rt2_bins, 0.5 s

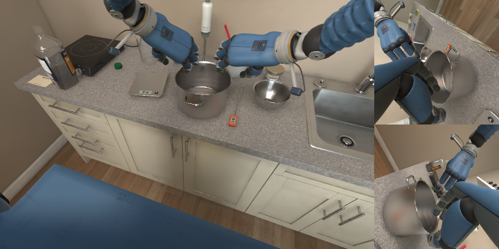R 770 78 203, 59 23 -77, -12 97 20, 54, tips 26 35 198, 37 115 200, 7 115 200, -22 116 194. L 740 314 203, 59 22 -77, -12 98 19, 54, tips 26 -35 198, 37 -115 200, 7 -115 199, -22 -116 194. Camera 96 28 622, 62 23 -75, 34 -94 0

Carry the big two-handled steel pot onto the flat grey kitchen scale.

0 133 128 106 146 127 128 196 128 134 128 128 118 128 128 119 127 128 121 128 132 129 106 126 128 128 195 128 121 128 128 137 129 128 136 129 128 136 128
